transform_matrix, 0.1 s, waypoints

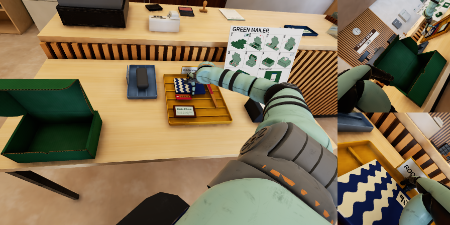R 487 -581 798, 3 -3 -100, 83 -56 4, 81, tips 14 -31 89, 18 108 91, 4 101 97. L 431 301 984, 23 -32 -92, -53 75 -40, 81, tips 13 10 103, 17 -89 104, 3 -89 105. Base. Head -41 46. Camera 120 -52 1356, 42 -45 -79, -64 -76 9
right matrix: 0.558 0.829 0.032 0.487 0.830 -0.558 -0.028 -0.581 -0.005 0.042 -0.999 0.798; gripper: 0.081; thumb: 0.014 -0.031 0.089; index: 0.018 0.108 0.091; middle: 0.004 0.101 0.097
left matrix: -0.819 -0.526 0.230 0.431 -0.574 0.752 -0.323 0.301 -0.003 -0.396 -0.918 0.984; gripper: 0.081; thumb: 0.013 0.010 0.103; index: 0.017 -0.089 0.104; middle: 0.003 -0.089 0.105
base: 0.000 0.000 0.000
head: -0.707 0.810

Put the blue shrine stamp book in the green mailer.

right matrix: 0.558 0.829 0.043 0.484 0.830 -0.557 -0.036 -0.580 -0.005 0.056 -0.998 0.794; thumb: 0.013 -0.031 0.088; index: 0.018 0.108 0.090; middle: 0.004 0.110 0.091
left matrix: -0.821 -0.525 0.225 0.431 -0.571 0.755 -0.322 0.301 -0.001 -0.393 -0.920 0.983; thumb: 0.013 0.011 0.103; middle: 0.003 -0.090 0.105
base: 0.000 -0.001 0.001
head: -0.698 0.808
